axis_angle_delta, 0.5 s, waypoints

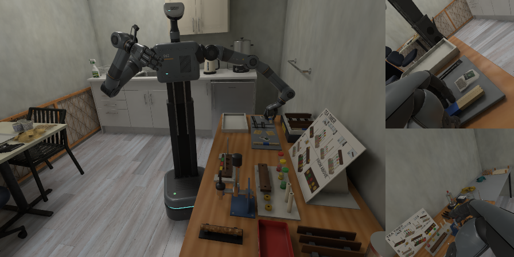R 513 -100 548, -6 83 -55, 100 6 -2, 96, tips 17 -13 122, 29 106 123, 6 107 125, -18 107 121. L 122 662 28, 0 0 -100, 29 96 0, 25, tips 17 -26 124, 25 -67 125, 6 -67 125, -13 -40 67. Base. Camera 1582 -60 662, -91 8 -41, 11 99 -6

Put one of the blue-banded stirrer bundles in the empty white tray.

right position: 0.0 0.0 0.0
left position: 0.0 0.0 -0.2; rotation: 0.97 -0.01 0.25 0.1; gripper: 2.4; thumb: 0.0 0.0 0.0; index: 0.0 0.0 0.0; middle: 0.0 0.0 0.0; ring: 0.0 0.0 0.0
